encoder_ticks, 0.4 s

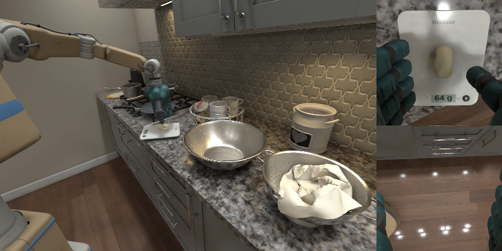R joints 34 24 92 36 -98 64, 647 -249 198, 39 23 -89, 65 -76 9, 156, tips 0 -96 181, 43 93 184, 14 93 184, -14 93 184, -43 93 184. L joints -22 85 90 -93 66 -84, 309 663 104, 4 0 -100, 22 -98 1, 79, tips 0 54 180, 43 -51 184, 14 -51 184, -14 -51 184, -43 -51 184. Torso joints 686. Camera 633 -219 479, -18 88 -44, 98 16 -8
2440,2319,3095,2455,929,2773,156,0,-96,181,43,93,184,14,93,184,-14,93,184,-43,93,184,1801,3019,3075,986,2804,1093,79,0,54,180,43,-51,184,14,-51,184,-14,-51,184,-43,-51,184,686

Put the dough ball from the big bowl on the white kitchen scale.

2440,2319,3095,2455,929,2773,156,0,-96,181,43,93,184,14,93,184,-14,93,184,-43,93,184,1843,3059,3214,927,2813,1243,80,0,55,180,43,-51,184,14,-51,184,-14,-51,184,-43,-51,184,686
